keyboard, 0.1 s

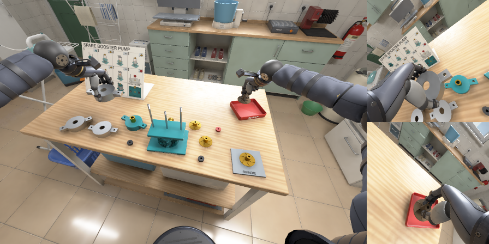R 315 452 588, 0 100 0, 13 0 99, 13, tips 15 32 124, 24 59 125, 6 61 125, -10 43 56, -22 42 51. L -332 364 505, 0 100 0, -13 0 -99, 81, tips 16 -1 124, 21 -97 125, 3 -98 125, -12 -93 121, -28 -93 107. Base. Head -6 48. Camera 586, 0 74 67, 100 0 0

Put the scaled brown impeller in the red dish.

R> d14 f14 w6 x13 L> x15
